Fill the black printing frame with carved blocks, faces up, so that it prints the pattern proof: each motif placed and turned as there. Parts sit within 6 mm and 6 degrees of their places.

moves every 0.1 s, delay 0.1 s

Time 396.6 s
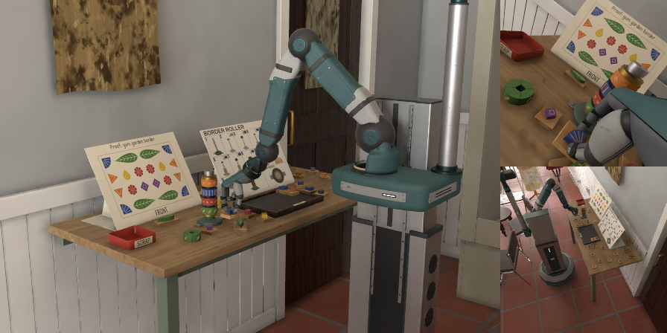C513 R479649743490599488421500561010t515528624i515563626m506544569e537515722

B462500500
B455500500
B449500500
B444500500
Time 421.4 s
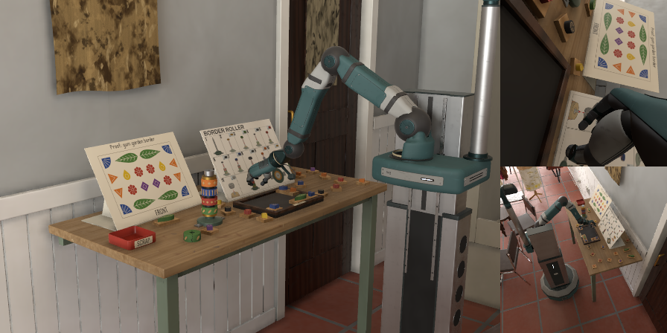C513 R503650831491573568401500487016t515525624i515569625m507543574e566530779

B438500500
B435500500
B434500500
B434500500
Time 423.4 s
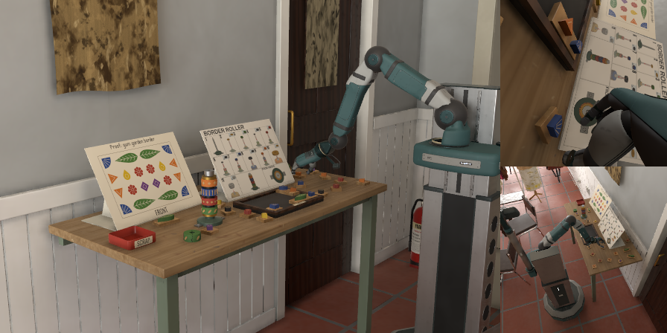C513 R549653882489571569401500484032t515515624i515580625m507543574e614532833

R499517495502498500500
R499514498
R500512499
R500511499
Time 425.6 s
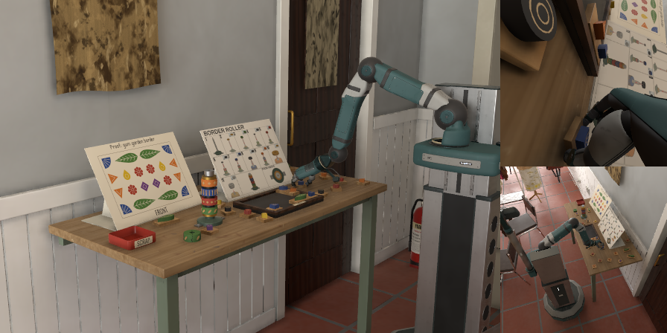C513 R548665881488572569401499484024t515519624i515574625m507543571e608542836

R498497503479515498500t501507499m500500497
R498497504476519499500m500500497
R498497504476522501500
R498498504477524503500m500500497
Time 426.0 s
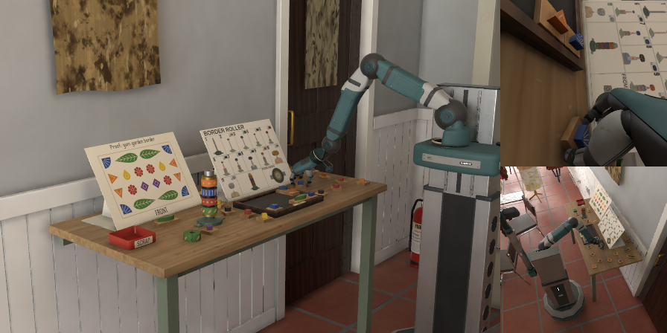C513 R548664881504592539401499513024t515520624i515574625m507544568e611538836

R499499504478526505500
R500499503480527507500
R501499503481527508500m500501499
R502499504483527510500
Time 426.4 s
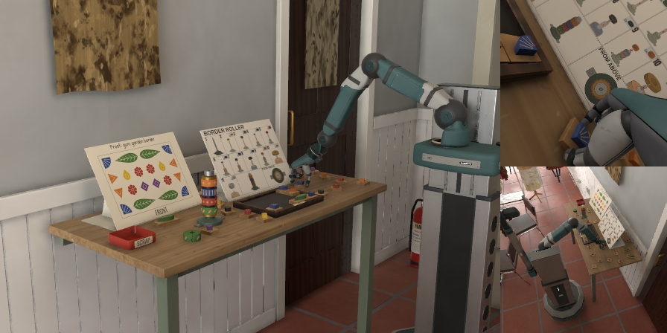C513 R548664882503600507414499551024t515520624i515574625m507544565e612538838

R503500503484528512500
R503500502485528514500
R503501502487527516500
R504501502488526518500
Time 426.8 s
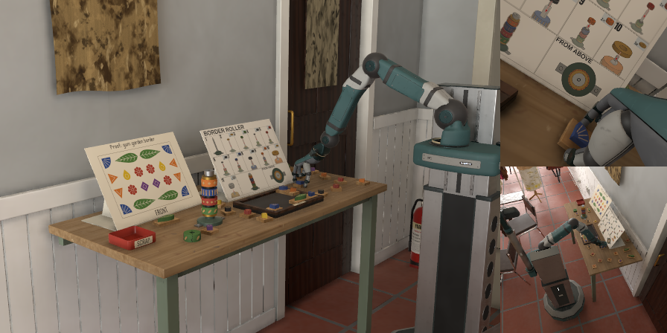C513 R548664882484598489439499579024t515520624i515574625m507544565e613538839

R505502501489525520500
R505502500490523522500
R504503499492520523500
R504503499494516521500
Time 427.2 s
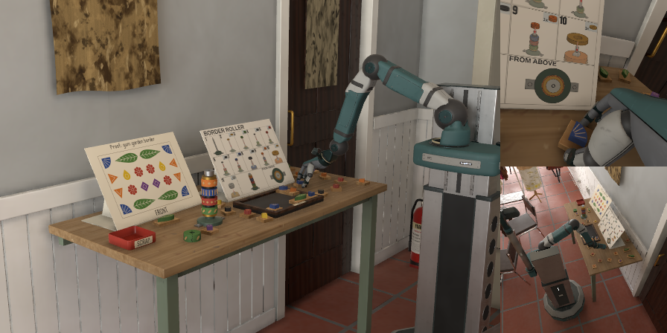C513 R549664882445583486475499597024t515520624i515574625m507544565e613541842

R504503499496512517500
R502502500498507512500
hold
R500500500500501501500
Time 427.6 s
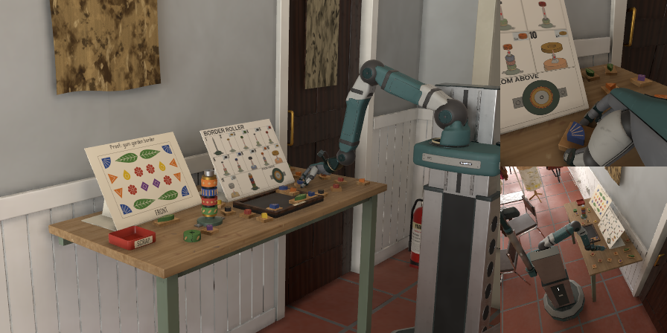C513 R549664882430571490486500599024t515520624i515574625m507544565e612545843

hold
R500500500500500500500
Rt500503500i500497500
Rt499500500i500499500
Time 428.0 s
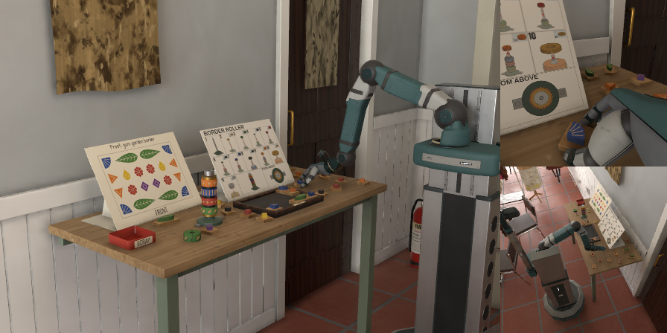C513 R549664882430571491486500599025t515519624i515574625m507544565e612545843

Rt500498500i500502500
Rt500496500i500504500
Rt500494500i500507500m500499502
Rm500499505
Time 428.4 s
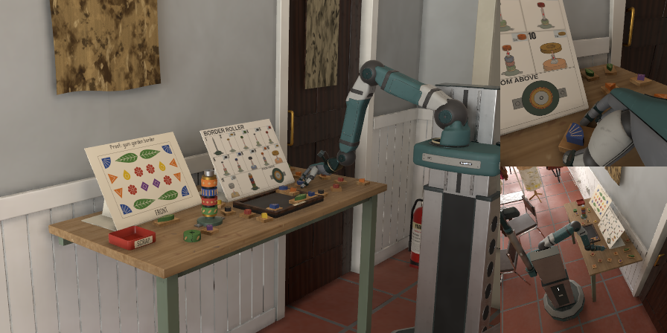C513 R549664882430571490486500599031t515515624i515578626m507544565e612545843

Ri500503500m500500506
Rm500500506
R500495500m500500505
R500487500
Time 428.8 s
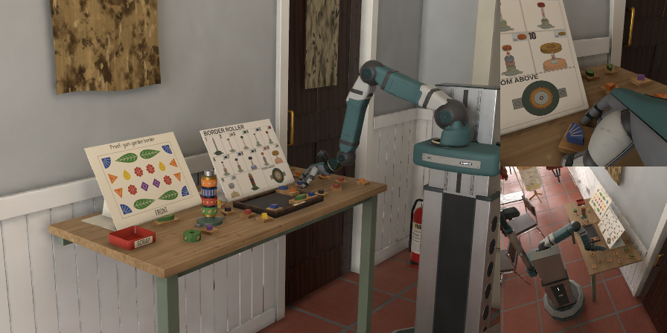C513 R549664882430571491486500599035t515512624i515581626m507543573e612545843

R494478496501497498500
R482472490504492494500
R468476481508485490500
R456485473512479487500
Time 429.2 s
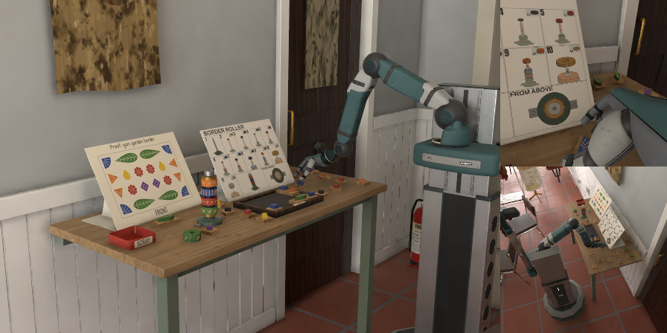C513 R542654878438577487474495596035t515512624i515581626m507543574e613536837

R451492467513476486500
R450496463513475486500
R452498460514474487500
R453498458514474488500
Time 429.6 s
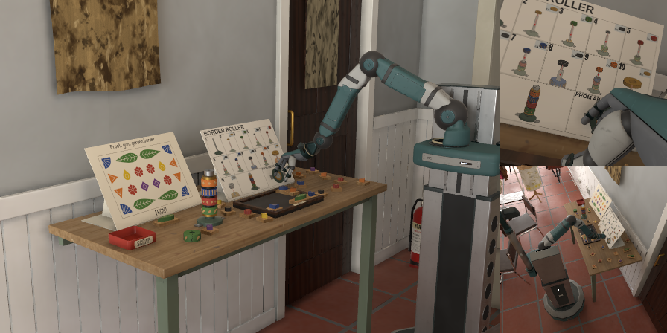C513 R524652865458590485443487581035t515512624i515581626m507543574e608536830

R454498456514474488500
R457499453514474489500
R459499451514474491500
R461499450513474491500
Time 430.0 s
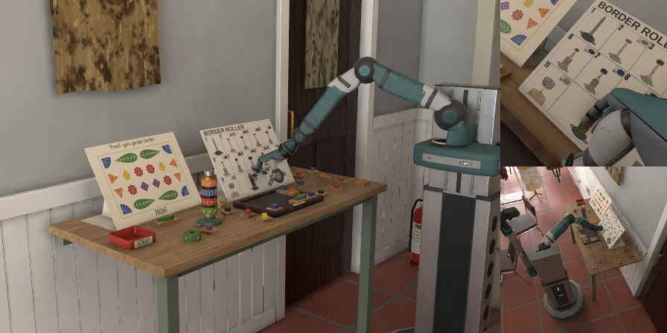C513 R503652844482598494411486544035t515512624i515581626m507543574e599543818

R463499448513475492500
R465499447513474493500
R469500448513475494500
R473500451511477495500
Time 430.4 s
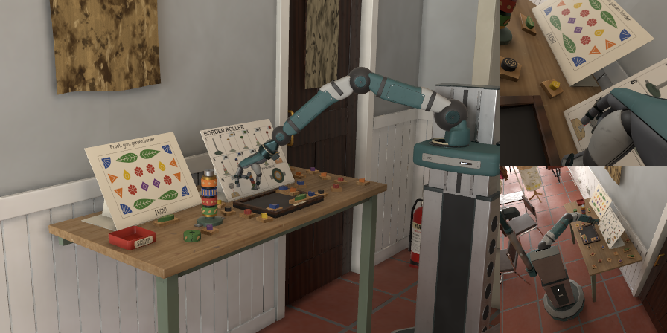C513 R488652823494599510400493505035t515512624i515581626m507543574e593552807

R479500458509482496500
R486500469506487497500
R492500481504492499500
hold
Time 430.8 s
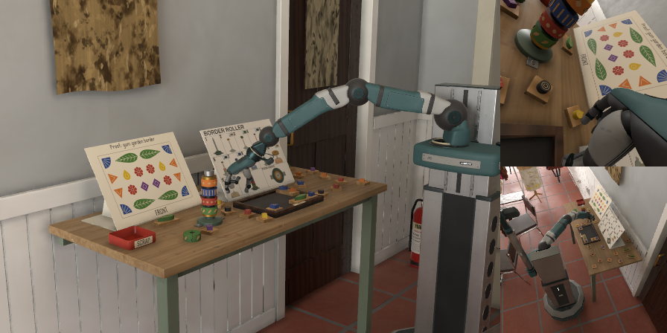C513 R481652810496598520401499483035t515512624i515581626m507543574e590560801

hold
R500500499500500500500
hold
R500500500
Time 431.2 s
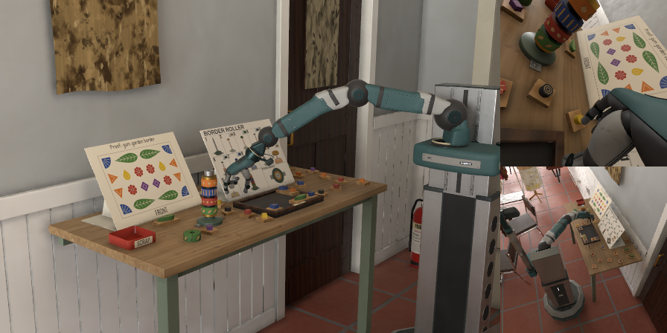C513 R481652809496598520402499482035t515512624i515581626m507543574e590560801

B498500500
B491500500
B481500500
B471500500
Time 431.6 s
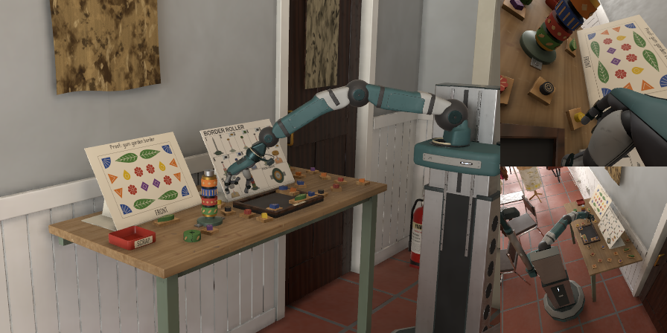C513 R484652812496598520402499482035t515512624i515581626m507543574e592560804

B462500500
B455500500
B448500500
B442500500
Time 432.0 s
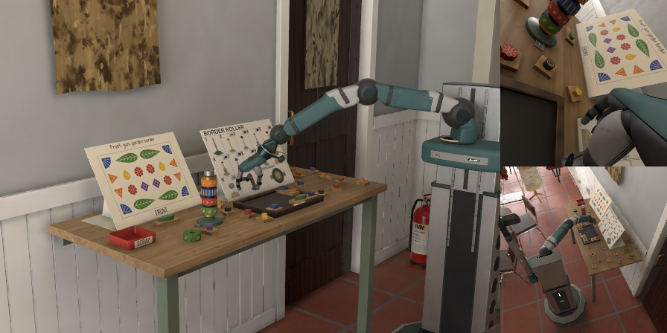C513 R496652827496598520402499482035t515512624i515581626m507543574e605560818

B437500500
B434500500
B432500500
B432500500
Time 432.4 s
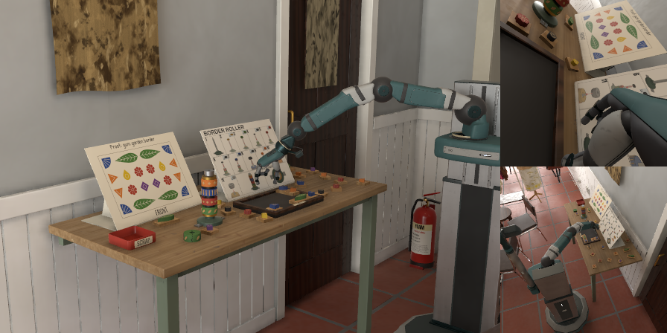C513 R516652848496598520402499482035t515512624i515581626m507543574e624560840

B434500500
B437500499
B441500499
B446500500
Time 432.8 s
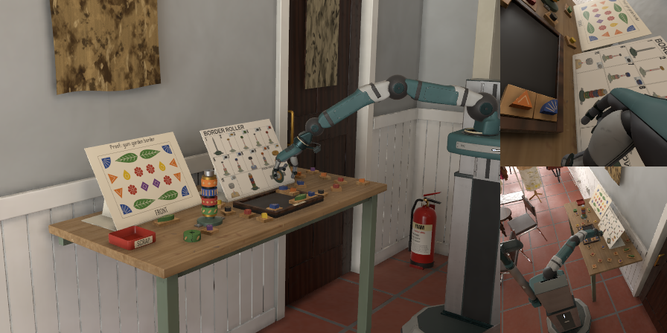C513 R532652867496598520402499482035t515512624i515581626m507543574e639560856

B453500500
B461500500
B470500500
B479500500
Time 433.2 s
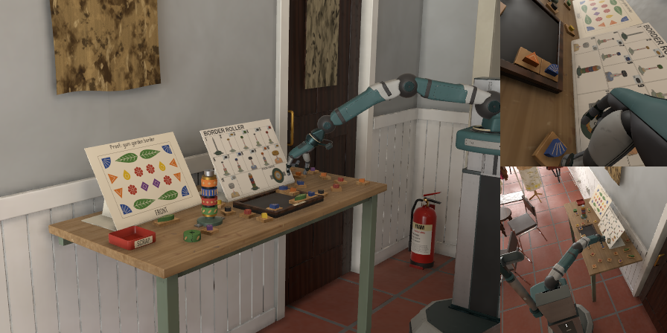C513 R546652883495598520402499482035t515512624i515581626m507543574e655560874

B489500500
hold
hold
hold
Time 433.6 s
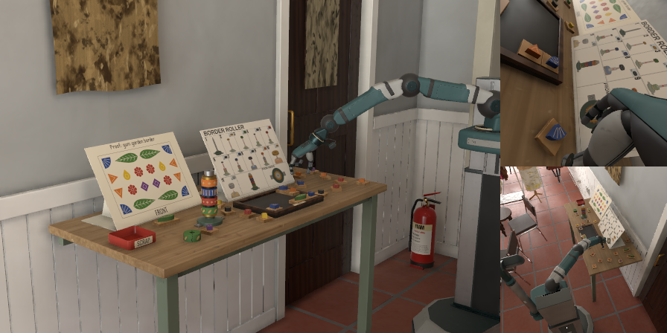C513 R548652885496598520402499482035t515512624i515581626m507543574e657560876

hold
R501504495t500505500i500495500
R502510490500499500500
R502513490500499500500t500505500i500495500
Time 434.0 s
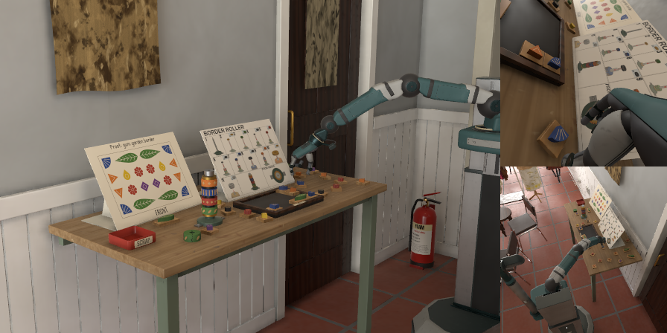C513 R548653883496598520402499482032t515514624i515579626m507543574e656560876

R501513493t500504500i500495500
R501512496t500504500i500495500
R501511498t500504500
R500508500t500501500
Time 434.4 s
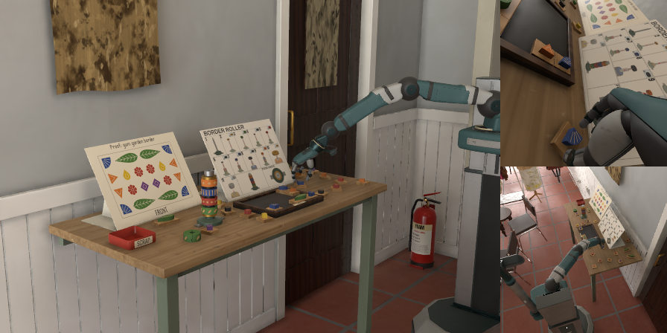C513 R549659881495598519402499481023t515520624i515572626m507543574e656564874

R499506500t501505499i501494499m500500498
Rt500501500i500497500m499500500
Rt500501500i500501500
R501500500m500500501
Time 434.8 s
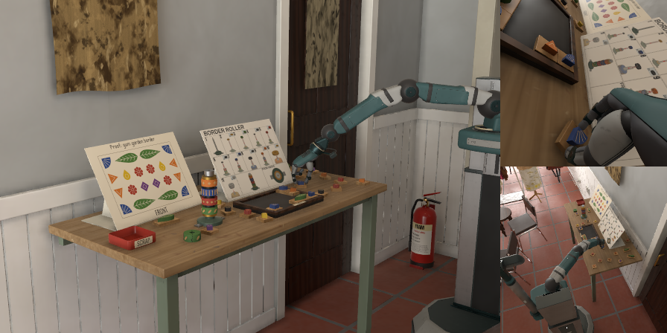C513 R548661881495598519402499481019t515522624i516569625m506543573e655566874

hold
Rt500505500i500495500
Ri500495500
Rt500505500i500495500
